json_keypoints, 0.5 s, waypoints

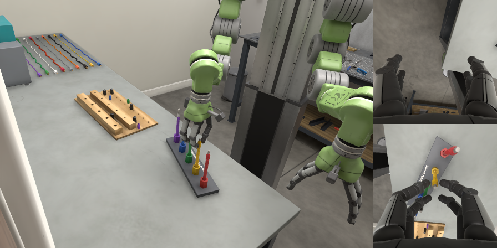R 464 -18 150, 0 0 -100, 100 3 0, 18, tips 18 -17 147, 18 17 146, -18 15 145, -18 -15 146. L 452 377 178, 0 0 -100, 0 -100 0, 126, tips 18 74 147, 18 -74 147, -18 -74 147, -18 74 147. Base. Camera 1054 394 670, -67 -51 -54, -65 76 8
{"right": {"points": [464.7, -17.9, 269.8, 445.2, -18.6, 149.8, 483.7, -17.3, 149.8], "thumb": [18.4, -17.2, 146.5], "index": [18.4, 17.3, 146.3], "middle": [-18.4, 14.6, 145.3], "ring": [-18.4, -15.0, 145.6]}, "left": {"points": [451.8, 376.6, 297.7, 451.6, 303.6, 177.7, 451.6, 449.7, 177.7], "thumb": [18.4, 74.0, 146.6], "index": [18.4, -74.1, 146.5], "middle": [-18.4, -74.1, 146.5], "ring": [-18.4, 74.1, 146.5]}, "base": [0.0, 0.0, 0.000]}

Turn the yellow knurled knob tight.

{"right": {"points": [477.1, -12.0, 269.5, 463.0, -26.9, 149.6, 490.2, 1.7, 149.4], "thumb": [18.4, -17.3, 146.5], "index": [18.4, 18.3, 146.3], "middle": [-18.4, 17.2, 146.0], "ring": [-18.4, -16.8, 145.8]}, "left": {"points": [451.8, 376.8, 297.6, 451.6, 303.8, 177.6, 451.6, 449.9, 177.6]}, "base": [-0.2, -0.1, 0.000]}
